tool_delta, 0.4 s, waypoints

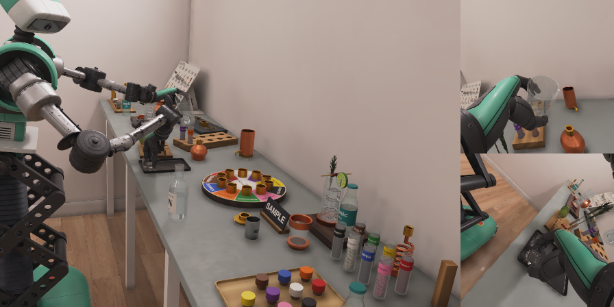R -249 528 1499, 0 100 0, -49 0 87, 39, tips 15 20 125, 24 74 126, 6 74 125, -10 40 66, -21 39 59. L -156 368 1707, 70 70 16, -45 60 -66, 53, tips 15 -14 125, 24 -81 125, 6 -82 125, -10 -43 56, -22 -42 51. Base. Camera 568, 2 30 95, 100 -7 0

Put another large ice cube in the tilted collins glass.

R500500508500500500473t500509500i500492500m500491501r500500500l500500500 L501500499500500500486t502469493i499514498m501515497r500500500l500500500 B500500500
